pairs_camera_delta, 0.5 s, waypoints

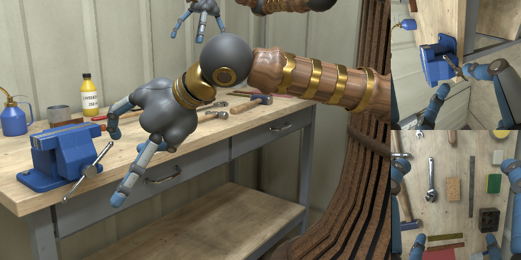R 15 -385 1507, -19 95 23, -4 -24 97, 195, tips 0 -110 179, 109 0 179, 0 109 179, -109 0 179. L -131 21 721, -63 45 63, 77 48 43, 39, tips 0 30 179, 145 0 159, 0 -29 179, -145 0 158. Camera 334, -3 -96 -28

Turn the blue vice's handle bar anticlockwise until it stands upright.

R: position x=+0 y=+0 z=+0 | L: position x=-45 y=+8 z=+45 grip=-11 thumb thumb_x=+0 thumb_y=-6 thumb_z=-1 index index_x=+0 index_y=+0 index_z=+0 middle middle_x=+0 middle_y=+7 middle_z=-2 ring ring_x=+1 ring_y=+0 ring_z=+1
